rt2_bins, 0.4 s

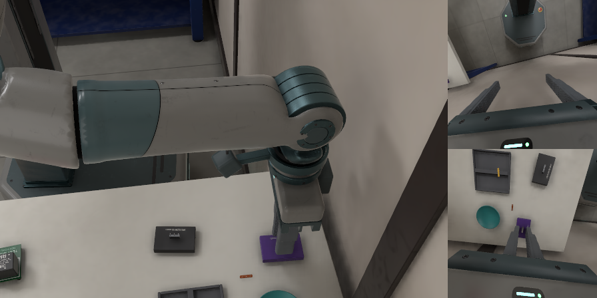R 456 -635 35, 0 -3 -100, -5 100 -3, 18. L 434 -84 314, 0 0 -100, 0 100 0, 128. Camera 360 -995 684, 2 63 -78, 100 -3 0

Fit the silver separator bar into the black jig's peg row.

0 128 128 123 128 128 128 218 128 128 128 128 128 128 0
